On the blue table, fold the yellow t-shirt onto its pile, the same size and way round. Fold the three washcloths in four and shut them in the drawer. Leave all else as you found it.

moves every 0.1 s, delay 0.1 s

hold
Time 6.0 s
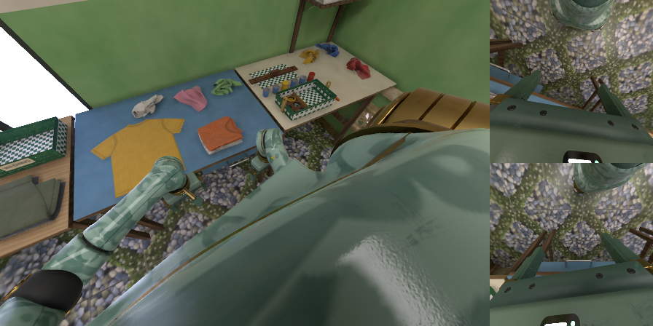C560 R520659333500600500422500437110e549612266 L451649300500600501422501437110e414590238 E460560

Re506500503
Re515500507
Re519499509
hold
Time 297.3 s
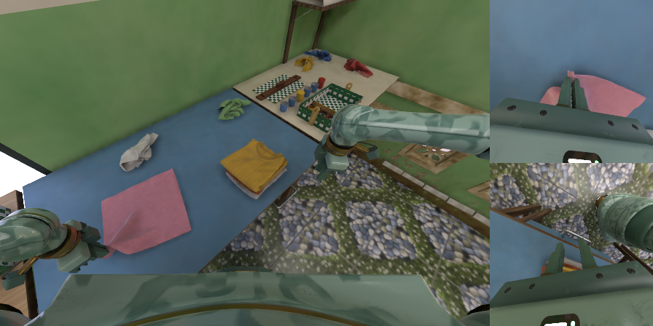C555 R564617327500600500487500401028e619542284 L398635272499600500435500576004e362536228 E500554

L516499527500505500500 B490506524
L516500526500504499500 B490505525
L517500526500504499500 B490505525
L518499525501505500500 B490506525
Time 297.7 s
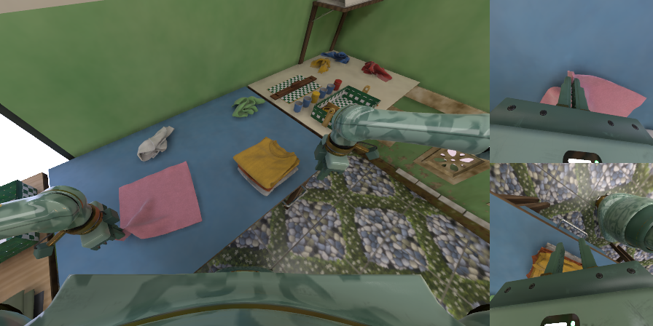C555 R564617327500600500487500401028e619542285 L405635284500600499440500580004e362541241 E500554

L518499526501505500500 B490506525
L518500525500505500500e508507532 B490506525
L519500525500505500500 B490505525
L519499525500505500500 B490505525
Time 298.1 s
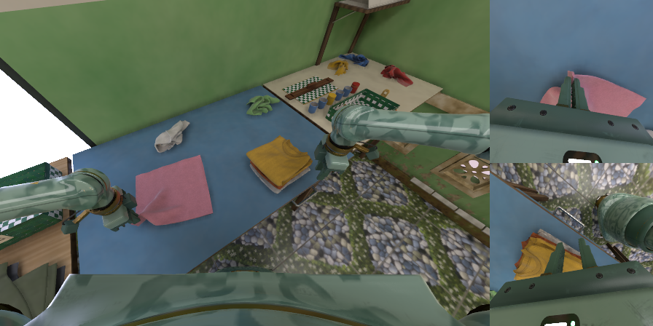C555 R564617327500600500487500401028e619542285 L413635295500600500447500585004e365546254 E500554

L520499524500505500500 B490506525
L520500524501505500500 B490506525
L521500523501505500500 B490506525
L522499523500505500500 B490506525
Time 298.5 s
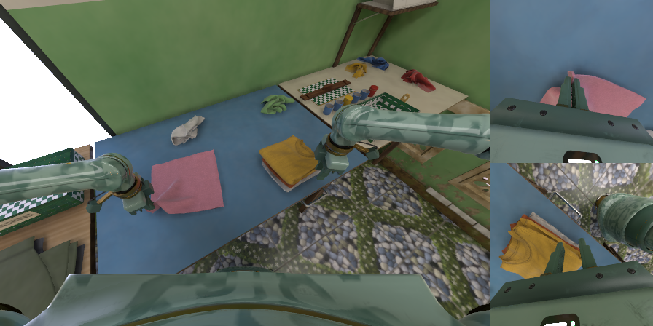C555 R564617327500600500487500401028e619542285 L422635306500600500453500588004e370548267 E500554

L522499522500505500500 B490505525
L522500521500505500500 B490505524
L522499522500505500500 B490506524
L522499521501504500500 B490506524
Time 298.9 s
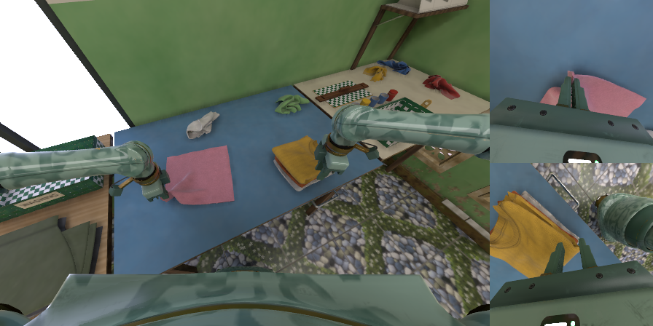C555 R564617327500600500487500401028e619542285 L432635315499600499460500592004e377551278 E500554

L522499520501504500500 B490505524
L523500519500505500500 B490505524
L523499519500505499500 B490505524
L523499518501504499500 B491505523
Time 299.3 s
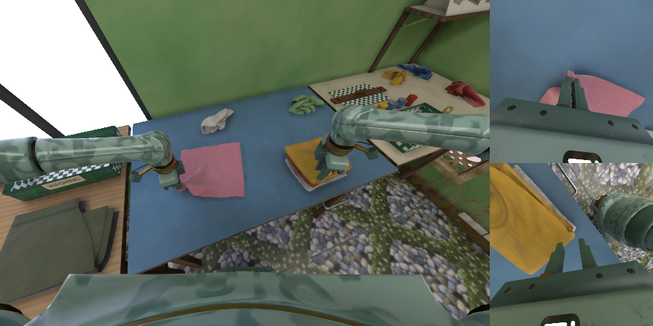C555 R564617327500600500487500401028e619542285 L442635325499600499467500594004e386553288 E500554

L522500517501504500500e522500518 B491506523
L523500517500505500500 B491506523
L523499516500505500500 B491505522
L522499515500504500500 B491505522
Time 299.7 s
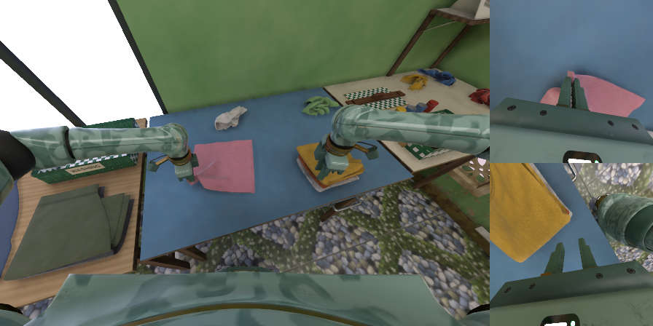C555 R564617327500600500487500401028e619542285 L452636332500600500474500597004e396554296 E500554

L522499515501504500500 B491505522
L522499514501504500500 B491504521
L522499513500504500500 B492504520
L522499513500504500500 B492505520
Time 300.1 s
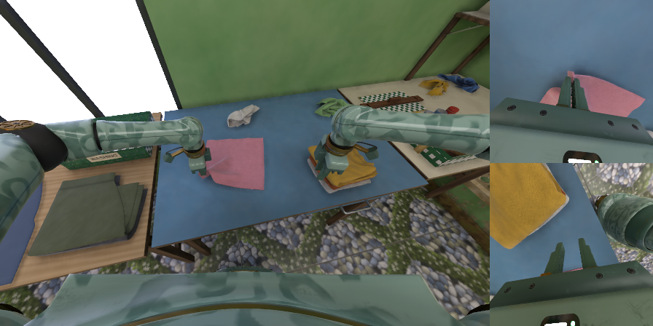C555 R564617327500600500487500401028e619542285 L462635339499600500480500598004e406555301 E500554

L521500512501504499500 B492505519
L520500511501503499500 B492504519
L520499510500503500500 B493504518
L520499510500504500500 B493504518
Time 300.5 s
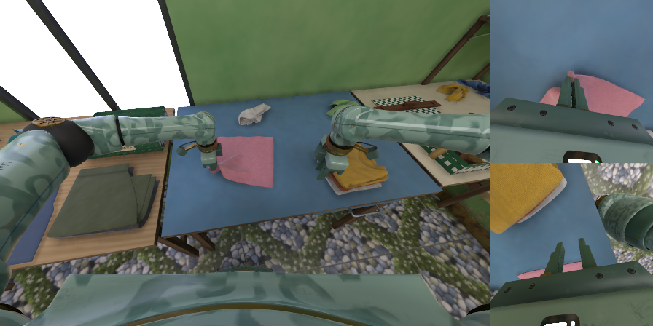C555 R564617327500600500487500401028e619542285 L471635345500600500486500599004e416557305 E500554

L519500510501503500500 B493504517
L518500509501503500500 B493504516
L518499508500503500500 B494504516
L517499507500503500500 B494503515
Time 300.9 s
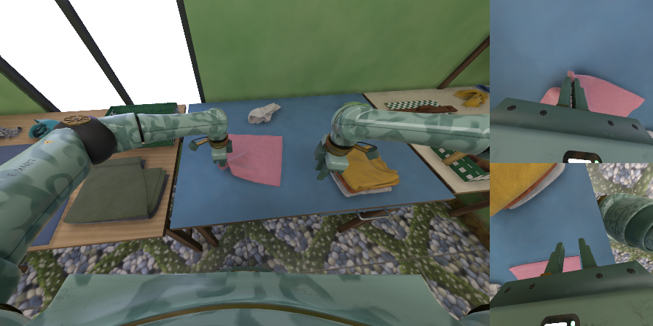C555 R564617327500600500487500401028e619542285 L480636349500600500491500600004e425558307 E500554

L516499508501503500500 B494503514
L516499507501503500500 B494503514
L515499506 B495503513
L514499505500502500500 B495503512
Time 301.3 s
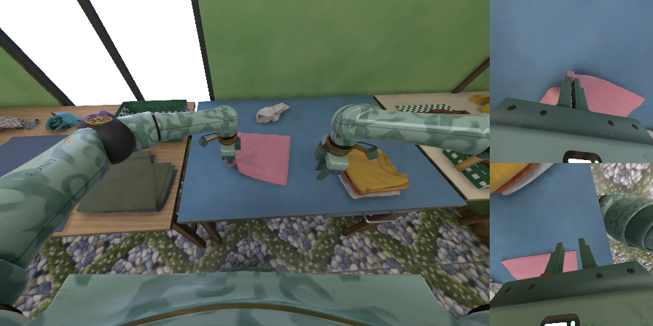C555 R564617327500600500487500401028e619542285 L487635352500600500496500600004e434559308 E500554

L513500505500502500500 B495503512
L513500504500502500500 B496503511
L512499504501502500500 B496502510
L511499504501502500500 B496502509
